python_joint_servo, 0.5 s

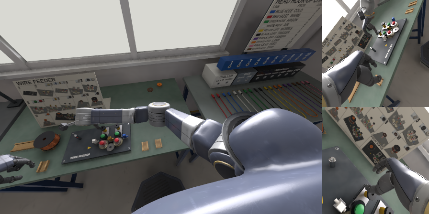R joints -19 63 -67 52 22 -72 66, 563 165 63, 0 0 -100, 100 8 0, 50, tips 23 12 125, 24 77 125, 6 77 125, -10 40 66, -22 39 60. L joints 89 57 -63 83 87 -94 -64, 400 440 130, 1 -1 -100, -62 78 -2, 17, tips 15 -24 125, 16 -69 126, 7 -43 74, -10 -41 66, -22 -39 59. Torso joints 633. Base. Head -26 52. Camera 101 -29 637, 56 -27 -78, -44 -90 0
right.servo_j([-0.332, 1.107, -1.170, 0.899, 0.381, -1.263, 1.156])
right.gripper.move(0.050)
right.move_thumb(0.023, 0.012, 0.125)
right.move_index(0.024, 0.077, 0.125)
right.move_middle(0.006, 0.077, 0.125)
right.move_ring(-0.010, 0.040, 0.066)
right.move_little(-0.022, 0.039, 0.060)
left.servo_j([1.546, 0.990, -1.094, 1.456, 1.523, -1.638, -1.123])
left.gripper.move(0.017)
left.move_thumb(0.015, -0.024, 0.125)
left.move_index(0.016, -0.069, 0.126)
left.move_middle(0.007, -0.043, 0.074)
left.move_ring(-0.010, -0.041, 0.066)
left.move_little(-0.022, -0.039, 0.059)
torso.move(0.633)
base.move(0.000, 0.000, 0.000)
head.move(-0.452, 0.900)

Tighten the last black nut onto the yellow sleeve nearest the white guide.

right.servo_j([-0.207, 1.046, -1.220, 1.110, 0.348, -1.346, 1.188])
right.gripper.move(0.044)
right.move_thumb(0.012, 0.016, 0.124)
right.move_index(0.024, 0.076, 0.125)
right.move_little(-0.021, 0.039, 0.060)
left.servo_j([1.549, 0.991, -1.092, 1.456, 1.525, -1.641, -1.125])
left.gripper.move(0.016)
left.move_thumb(0.015, -0.025, 0.125)
left.move_index(0.015, -0.069, 0.126)
left.move_middle(0.007, -0.043, 0.075)
left.move_little(-0.021, -0.039, 0.059)
base.move(0.000, 0.000, -0.001)
head.move(-0.450, 0.900)
